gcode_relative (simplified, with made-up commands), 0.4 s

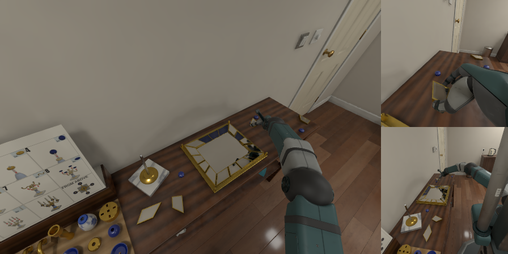R 664 585 873, -5 62 -78, 100 1 -5, 26, tips 15 18 124, 15 74 125, 7 44 63. Base. Head 57 46. Camera -16 241 1514, 38 59 -72, 84 -54 0

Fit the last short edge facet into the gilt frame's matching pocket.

G91 G1 X-0.1 Y-0.6 Z-0.1 A0.0 B0.0 C0.0 S10.7
M100 (base) -89.9 0.1 -0.2
